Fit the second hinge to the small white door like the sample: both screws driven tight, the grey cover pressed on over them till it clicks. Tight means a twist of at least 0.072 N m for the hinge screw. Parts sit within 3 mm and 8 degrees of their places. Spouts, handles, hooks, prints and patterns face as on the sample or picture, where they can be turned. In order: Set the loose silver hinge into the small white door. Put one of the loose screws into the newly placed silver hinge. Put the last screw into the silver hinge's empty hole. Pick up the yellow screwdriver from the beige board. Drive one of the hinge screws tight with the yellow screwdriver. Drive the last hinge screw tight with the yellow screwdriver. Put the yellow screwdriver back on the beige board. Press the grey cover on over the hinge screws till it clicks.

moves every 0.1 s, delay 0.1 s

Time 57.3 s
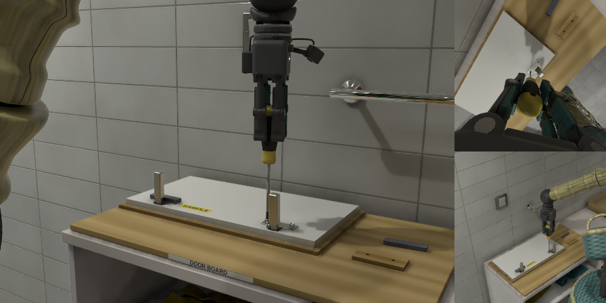C512 R518536457499600500477500403031e497426351

R500499500500502500500
R500496500500500499500
R499495500500483499500
R498497501500463500500e530517487
R500500501500451500500
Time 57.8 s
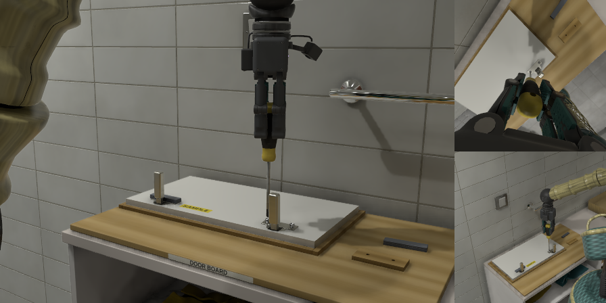C512 R518535457500600500494500400031e498427350

R501501500500445500500e543530485
R498499500500444500500
R497499500500444500500e538531490
R498500500500444500500
R499501500499443500500e531531494
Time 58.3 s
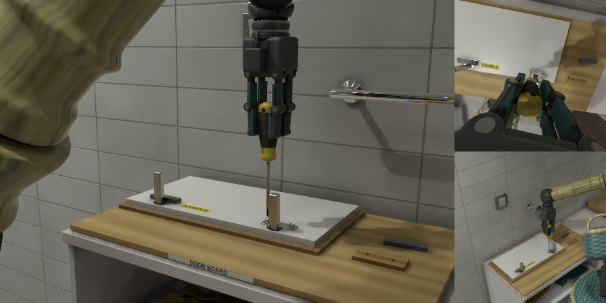C512 R517535457500600500582500443031e519441343

R498500500499444500500
R498499500500444500500e525528496
R499499499500443500500
R499500498500443500500e521526497
R499500499500444500500
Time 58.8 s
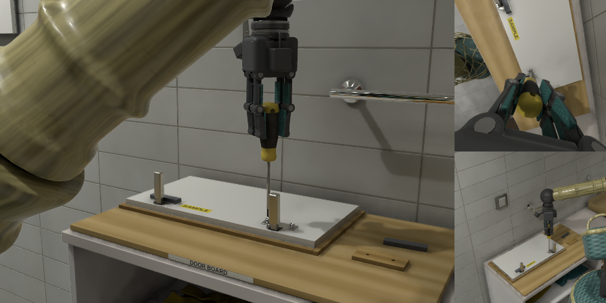C512 R517535457500600500590500544031e533457340

R499500499500445500500e517523499
R499500499500446500500
R500500499500446500500e514521501
R500500500500446500500
R500500500500446500500
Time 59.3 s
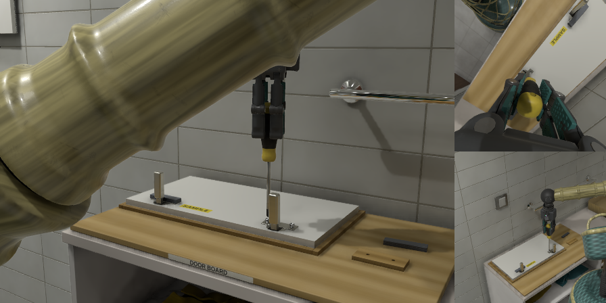C512 R517535457500600500509500600031e542469339

R500500500500446500500e509517501
R500500499500446500500
R500500500500447499500e509516502
R500499500500448499500
R500500500500451500500
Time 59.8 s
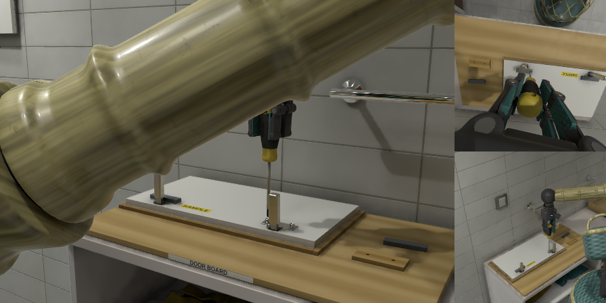C512 R518535456500600500421500561031e547477340

R500500501500457500500
R500500501500468500500
R499499500500484500500e503506502
hold
hold
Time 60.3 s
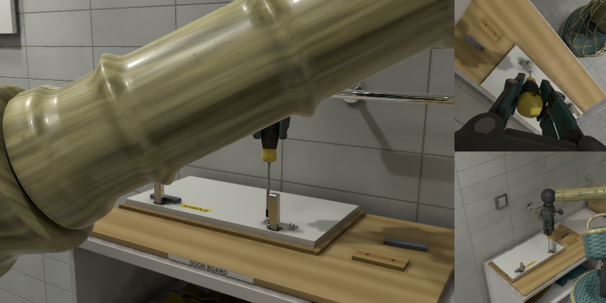C512 R518535456500600500400500509031e549482341

hold
R499502500500502500500
R499505500500505500500
R500504500500514500500
R499501500500525500500
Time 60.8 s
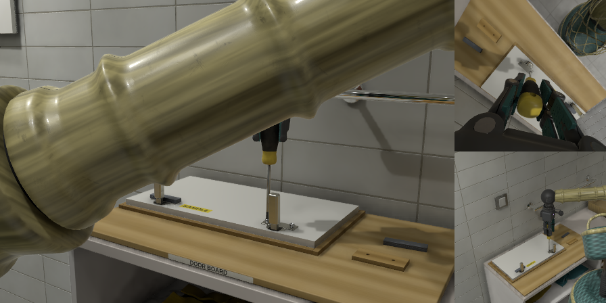C512 R518536456500600500401500515031e549482341

R499501500500538500500
R498501500500548500500e494490499
R498502501500552500500
R498502501500553500500
R499500501500554500500e493486499
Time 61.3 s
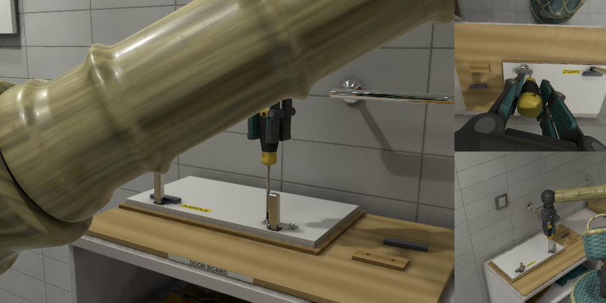C512 R517537456500600500442500581031e546477340

R499501500500553500500
R499501501500553501500
R499501501500554500500e489483500
R498501501500554500500
R499501501500553500500
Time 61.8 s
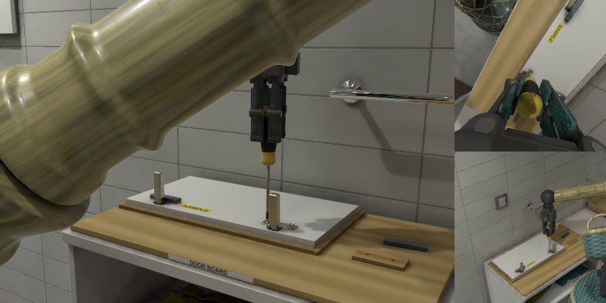C512 R517537457500600500538500593031e541469340

R499501501500553500500e486480501
R500501501500555500500
R500501501500556500500e482477503
R500501501500556500500
R500501501499556500500e478473505
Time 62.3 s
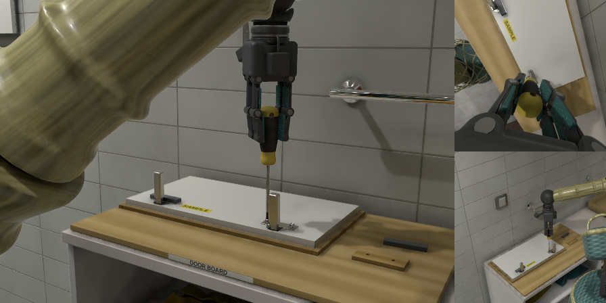C512 R517537457500600501599500517031e533457340

R500501501499557500500
R500501501500558500500e472471507
R500501500500558500500
R500501500500559500500e465470510
R500501500499559500500
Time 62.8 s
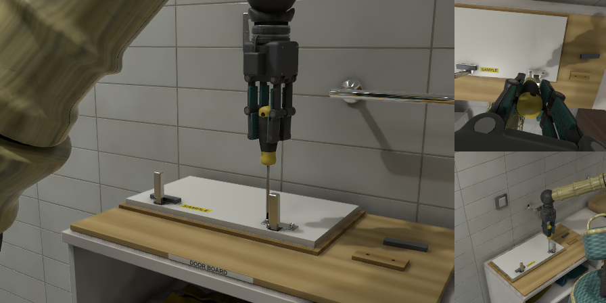C512 R518537457500600501561501421031e519442343

R500501500499557500500e460470516
R500501500500548500500
R500501500500536500500
R500501500499520500500
R500501501499507499500
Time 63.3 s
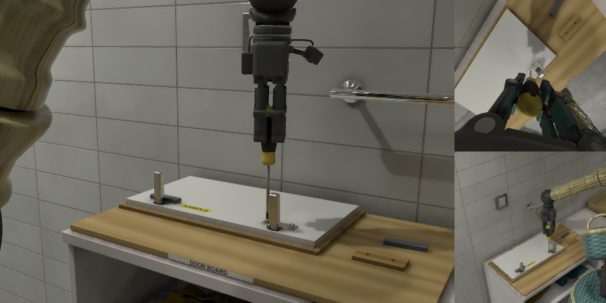C512 R518537457499600501480500402031e500428349

hold
hold
R500498500500501500500e502501498
R500495500500499500500
R499495500500482499500
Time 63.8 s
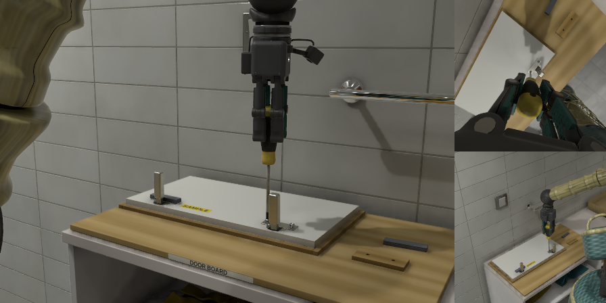C512 R518536457499600500476500403031e499427350

R498497500500463499500e528518488
R499499500500450500500
R500500500500445501500e541530486
R499500500500444500500e539531489
R498500500500444499500
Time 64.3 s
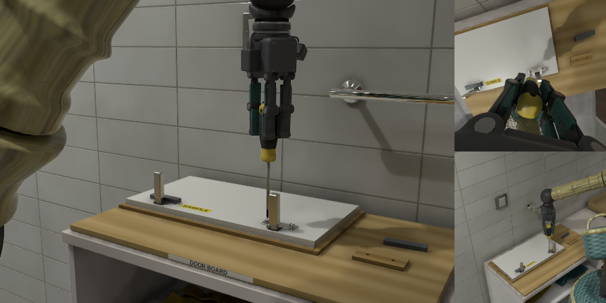C512 R518535457500600500551500414031e513437344

R498500499499443500500e533530493
R499500499499444500500
R500500499500443500500e528530495
R499500499500443500500
R499499499500444500500e522527498
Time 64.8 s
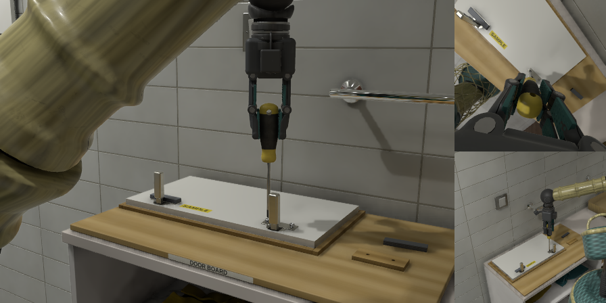C512 R517535457500600500600500503031e530452340

R499500500500444500500
R500500500500444500500e517524500
R500500500500445500500
R500500499500446500500e514521501
R500499500500447499500
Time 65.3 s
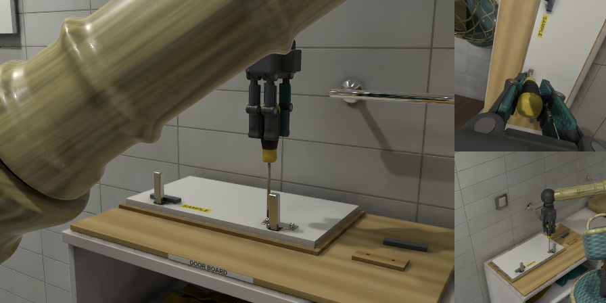C512 R518535456500600500548500588031e539466339

R500500500500447500500e511518502
R499500500500446500500
R500500501500446500500e509517502
R500499501500447500500
R500500501500447500500
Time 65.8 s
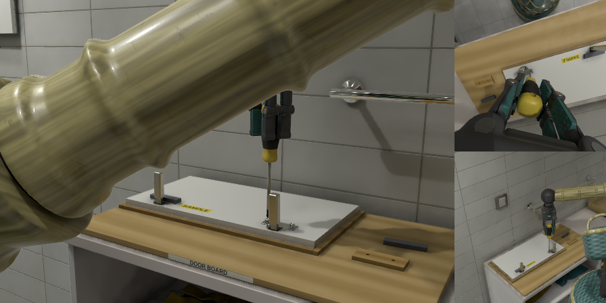C512 R518535456500600500451500587031e545475340

R500499501500446499500e508514503
R499499500500449499500
R499500501500456500500
R499500501500470500500
R499500500500486500500
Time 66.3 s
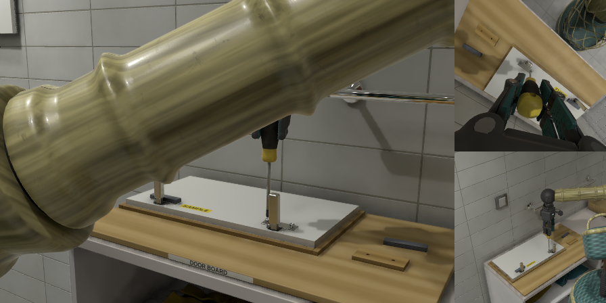C512 R518535457500600500401500516031e549481341

R499501500
R500504500
R500504500500507500500
R499502500500518500500e500500500
R499501500500531500500
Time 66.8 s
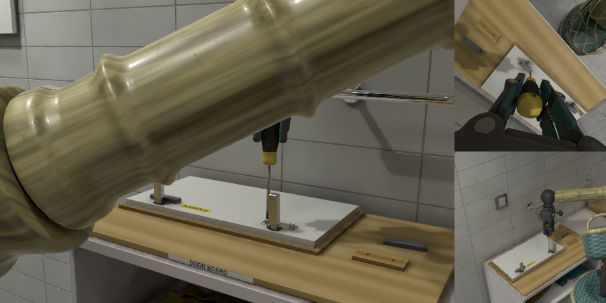C512 R518537457500600500401500517031e549482341

R499501500500543500500
R499501499500551500500
R498501499500554500500e494489497
R499501500500554500500
R499501500500554501500
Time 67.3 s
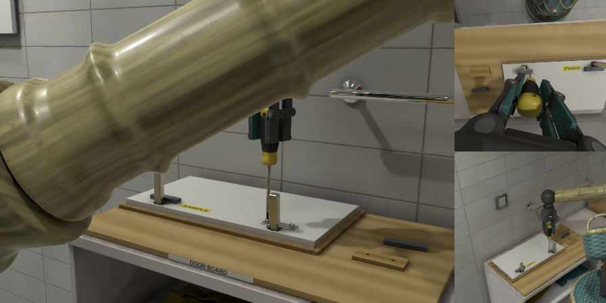C512 R518537456500600500449500586031e547477340

R499501500500554500500e491485499
R498501500500553500500
R499501501500554500500
R499501501500554501500e489482501
R498501501500554500500
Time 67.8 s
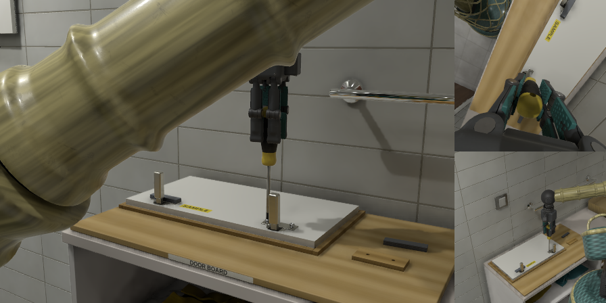C512 R517537456500600500545500589031e541468339

R499501501500554500500e486480502
R499501501500555500500
R499501501500556501500e482477503
R499501501500557501500
R499501501499557500500e478474505
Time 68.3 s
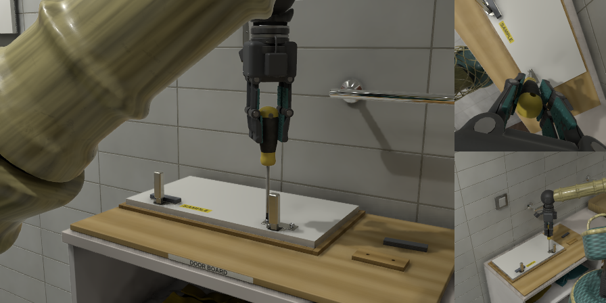C512 R517537457500600501600500507031e533457340

R499501501499558500500
R500501501499559501500e471471508
R500501501500559501500e469471509
R500501501500559500500e466469511
R499501501499559500500
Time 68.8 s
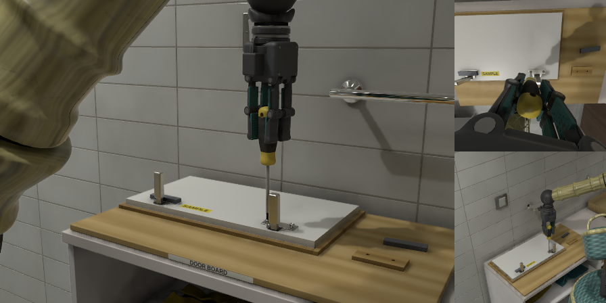C512 R517537457499600501553501415031e519442343

R499501501499554500500e461471515
R500501500500542500500
R500501500500529500500
R500501500500513500500
hold
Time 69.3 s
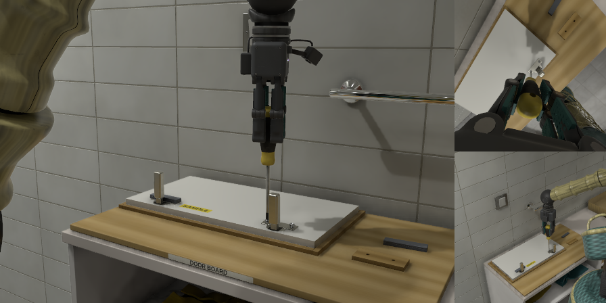C512 R518537457499600501478500403031e502429349

hold
hold
R500498500499501500500e501501500
R499495500499499500500e502501498
R499495500500482500500e514508493
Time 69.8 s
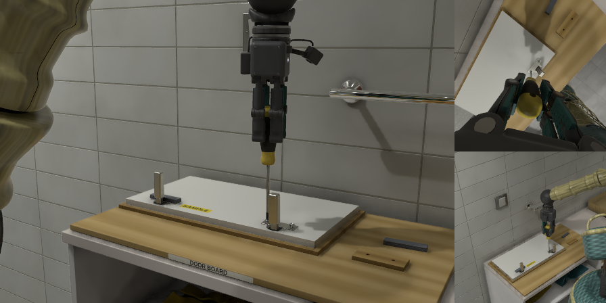C512 R518537457499600500476500403031e501428349

R498497500500463499500e528518489
R499500499500451500500
R500500499500445500500e538529487
R499499499500443500500e537531489
R498499499500443500500e534531491
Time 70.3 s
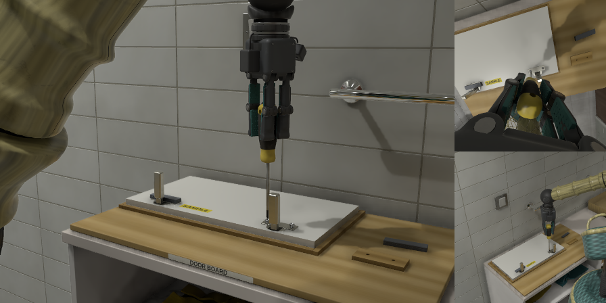C512 R517535457500600500552500415031e515438343

R499500499499444500500e531530494
R500500499500443500500
R500500499500444500500e525528496
R500500499500444500500
R500500500500445500500e521526498
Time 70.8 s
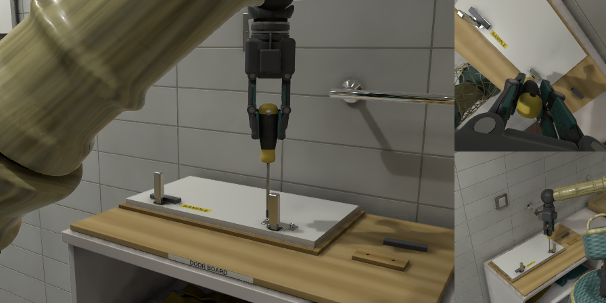C512 R517535456500600500600500503031e531454339

R500500500500445500500
R500500500500446500500e516523500
R500500500500446499500
R500500500500447500500e513520501
R500499500500446500500
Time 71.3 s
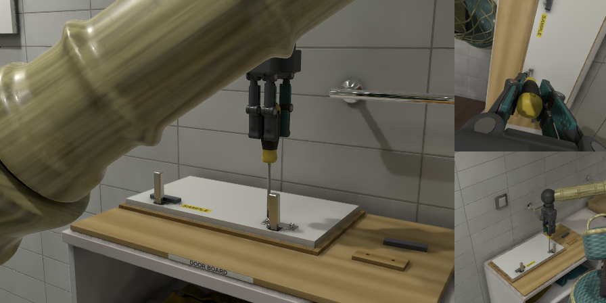C512 R518536456500600500550500587031e540466339

R501500501500446500500
R501500501500446500500e510517502
R500500501500447500500
R500500501500446500500
R499499501500446500500e508515503
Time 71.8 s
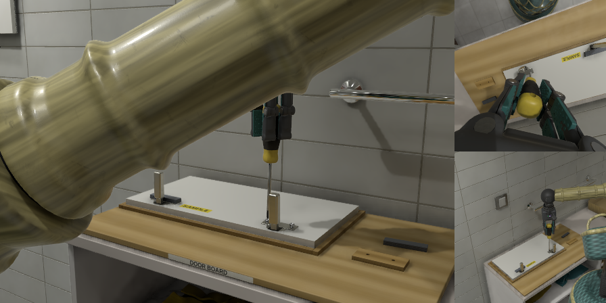C512 R518536456500600500453500588031e546476340

R499499501500446499500
R500500501500450500500
R499500501500455500500
R499499501500467500500e505510503
R499500501500484500500
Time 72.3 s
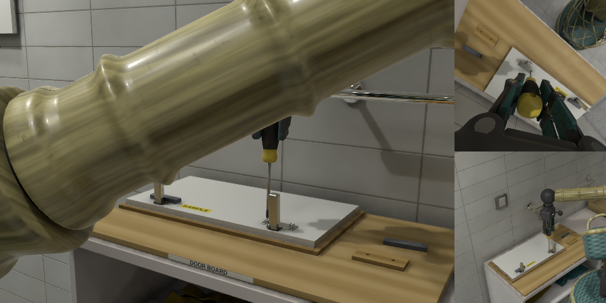C512 R518536457500600500402500518031e549482341

R499502501
R499504500
R499503500500506500500
R499502500500516500500
R500501499500529500500
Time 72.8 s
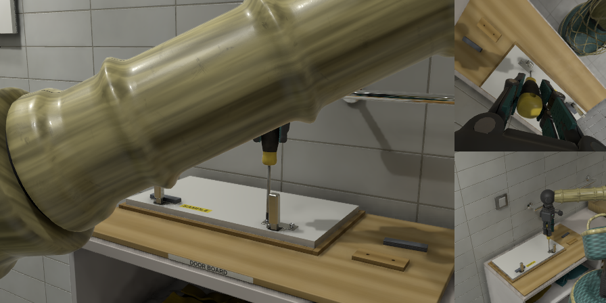C512 R518537457500600500401500516031e550484342

R500501499500543500500
R499501499500551500500e495490497
R499501499500554500500
R499501499500554500500
R498501500500553500500e493486498
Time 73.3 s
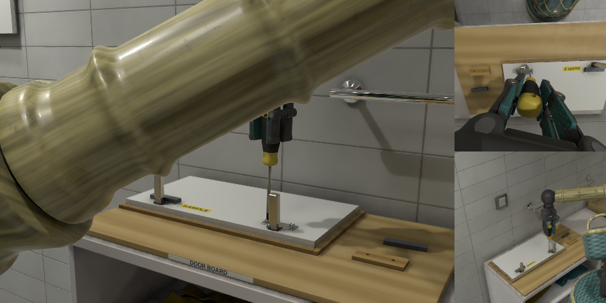C512 R518537457500600500447500585031e547478340

R498501500500554500500
R499501500500554500500e491485499
R499501500500554500500
R498501500500553500500e489483500
R498501500500554500500
